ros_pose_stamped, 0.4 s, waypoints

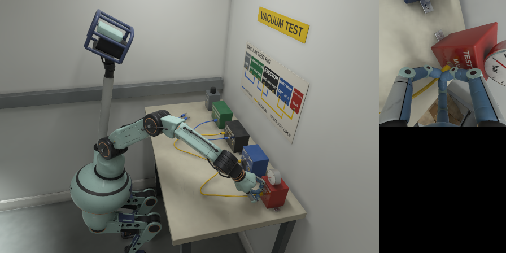R 575 -485 52, 64 -9 -76, 40 -81 43, 1, tips 0 -11 134, 3 2 129, -10 6 133. Base. Camera 76 -1175 911, 22 81 -55, 97 -25 2
pose: {position: {x: 0.5749, y: -0.4848, z: 0.0517}, orientation: {x: 0.898, y: 0.272, z: 0.314, w: 0.146}}
gripper: {position: 0.0013}
thumb: {thumb_x: 0.0000, thumb_y: -0.0110, thumb_z: 0.1335}
index: {index_x: 0.0027, index_y: 0.0016, index_z: 0.1286}
middle: {middle_x: -0.0104, middle_y: 0.0056, middle_z: 0.1333}
base: {forward: 0.0000, left: 0.0000, turn_left: 0.000}

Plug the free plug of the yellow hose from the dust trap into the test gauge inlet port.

pose: {position: {x: 0.5791, y: -0.4841, z: 0.0509}, orientation: {x: 0.896, y: 0.274, z: 0.317, w: 0.147}}
gripper: {position: 0.0000}
thumb: {thumb_x: 0.0000, thumb_y: 0.0024, thumb_z: 0.1246}
index: {index_x: -0.0053, index_y: -0.0032, index_z: 0.1225}
middle: {middle_x: 0.0048, middle_y: -0.0028, middle_z: 0.1208}
base: {forward: 0.0003, left: -0.0007, turn_left: 0.001}
